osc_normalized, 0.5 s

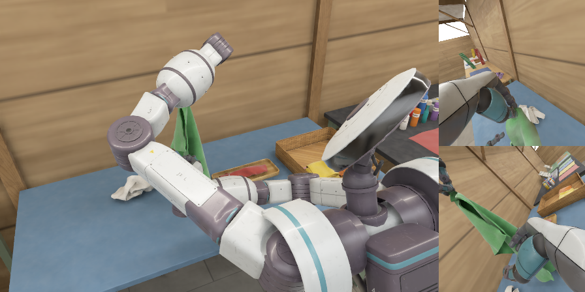R 784 254 1083, 95 26 -17, 26 -97 0, 48, tips 22 24 153, 30 92 155, 6 92 154. L 846 193 1351, 34 -1 -94, -32 -94 -11, 0, tips 19 -52 153, 29 -68 155, 5 -57 153. Base. Camera -343 499 1898, 78 -29 -55, -38 -93 -4

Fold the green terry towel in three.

[0.111, -0.022, -0.005, -0.009, 0.009, -0.001, 0.19, 0.000, 0.000, 0.000, 0.000, 0.000, 0.000, 0.000, 0.000, 0.000, 0.000, 0.000, 0.000, 0.000, 0.000, 0.000, 1.00, 0.000, 0.000, 0.000, 0.000, 0.000, 0.000, 0.000, 0.000, 0.000, 0.000, 0.000, 0.000]
